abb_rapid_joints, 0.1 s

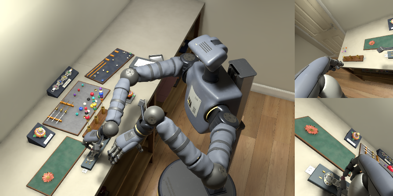R joints 93 -2 -105 63 62 -88 106, 648 12 73, 2 -2 -100, 78 -62 3, 3, tips 18 34 106, 18 58 108, 7 44 64, -10 41 58, -22 41 52. L joints 110 57 -68 98 82 -98 39, 532 301 374, 0 0 -100, -100 0 0, 96, tips 15 12 123, 21 -106 124, 4 -106 125, -13 -107 122, -28 -104 102. Torso joints 660. Base. Camera 676 1073 1420, -20 -69 -69, -96 27 1
T_ROB_R: MoveAbsJ [93.2,-1.9,-104.5,62.9,61.9,-88.4,106.2], vmax, fine, tool0;
T_ROB_R: g_MoveTo 2.9;
T_ROB_R: Set_thumb [17.9,33.6,106.2];
T_ROB_R: Set_index [18.3,58.4,107.9];
T_ROB_R: Set_middle [6.7,44.5,63.9];
T_ROB_R: Set_ring [-9.9,41.3,57.5];
T_ROB_R: Set_little [-21.7,41.1,52.1];
T_ROB_L: MoveAbsJ [109.8,57.0,-68.1,98.1,81.7,-98.5,38.7], vmax, fine, tool0;
T_ROB_L: g_MoveTo 96.0;
T_ROB_L: Set_thumb [15.1,12.0,123.1];
T_ROB_L: Set_index [21.1,-105.7,124.2];
T_ROB_L: Set_middle [4.0,-106.2,125.3];
T_ROB_L: Set_ring [-12.5,-106.9,121.5];
T_ROB_L: Set_little [-28.1,-104.4,102.2];
Set_torso [660.1];
Set_base [0.0,0.0,0.0];

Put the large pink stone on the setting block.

T_ROB_R: MoveAbsJ [87.7,-4.2,-100.5,56.6,55.4,-87.3,103.0], vmax, fine, tool0;
T_ROB_R: g_MoveTo 0.0;
T_ROB_R: Set_thumb [18.3,36.8,104.1];
T_ROB_R: Set_index [19.4,55.2,106.3];
T_ROB_R: Set_middle [6.7,44.6,63.9];
T_ROB_R: Set_ring [-10.4,40.9,58.1];
T_ROB_R: Set_little [-21.4,41.2,52.0];
T_ROB_L: MoveAbsJ [109.6,57.2,-68.3,98.5,81.7,-98.2,38.9], vmax, fine, tool0;
Set_torso [662.6];
Set_base [-0.3,0.0,0.0];
